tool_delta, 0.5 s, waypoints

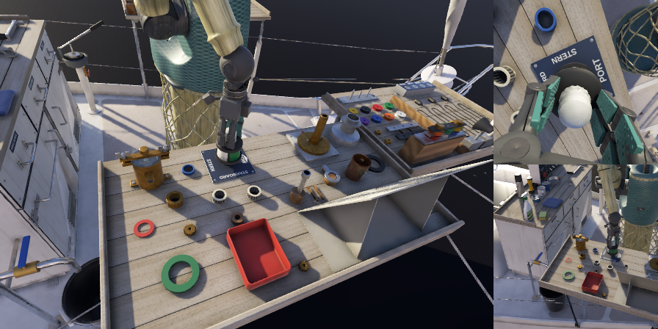R 10 510 622, 0 100 1, 31 -1 95, 56. Base. Camera 629, 9 71 70, 99 -12 0

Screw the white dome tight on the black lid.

R500500498501500435500 B500500500
